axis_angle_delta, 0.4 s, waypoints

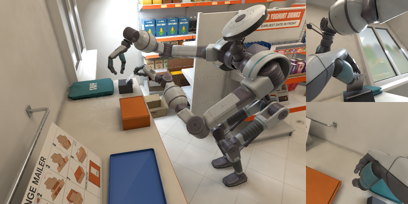R 890 -194 1047, 0 25 -97, 100 -1 -1, 20, tips 22 38 153, 30 78 155, 6 78 154. L 742 -380 945, 69 -63 -35, -43 3 -90, 0, tips 20 -51 152, 28 -65 154, 6 -68 154. Base. Camera 916 999 1509, -18 -84 -52, -97 23 -3

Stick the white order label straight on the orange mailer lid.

right position: 0.0 0.0 0.0; gripper: 2.0; thumb: 0.0 0.0 0.0; index: 0.0 0.0 0.0; middle: 0.0 0.0 0.0
left position: 0.4 7.2 3.0; rotation: -0.79 -0.05 0.61 2.1; gripper: 0.0; thumb: 0.7 -2.3 -1.0; index: 0.0 1.5 -0.6; middle: 0.0 0.8 -0.4
base: 0.0 0.0 0.0
